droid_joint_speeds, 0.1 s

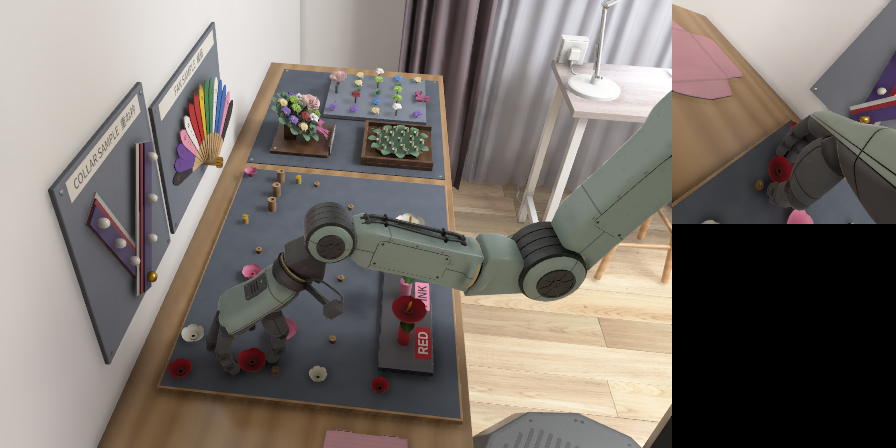R joints -33 24 83 6 -70 -9, 606 393 32, 1 1 -100, 74 68 1, 43, tips 19 24 149, 31 86 151, 8 86 150, -13 48 79. Torso joints 619. Base. Camera 204 868 809, 37 -68 -63, -86 -50 4

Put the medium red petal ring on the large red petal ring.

[0.00, 0.00, 0.00, 0.00, 0.00, 0.00, 0.77, 0.000, -0.064, -0.008, 0.001, 0.025, -0.008, 0.000, 0.025, -0.008, 0.000, 0.000, 0.000, 0.000, 0.000, 0.000, 0.00]
